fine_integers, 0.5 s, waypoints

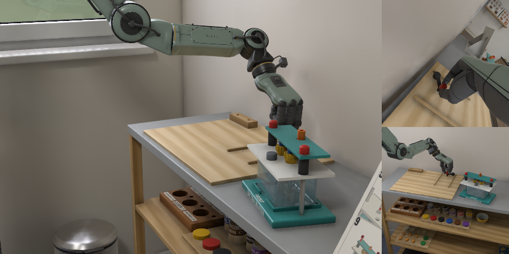R 691 -194 56, 1 -3 -100, 17 -99 3, 2, tips 20 40 148, 22 71 150, 8 52 77, -14 50 69. Camera 3 -1412 477, 31 91 -28, 94 -33 -1
69073,-19383,5551,31010,2653,42,231,1957,4029,14780,2185,7111,14958,848,5230,7698,-1363,4965,6945

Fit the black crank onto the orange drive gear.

66788,-24343,10016,30524,6701,-209,0,2144,5644,14250,2411,5630,14417,847,5396,7538,-1362,5047,6751
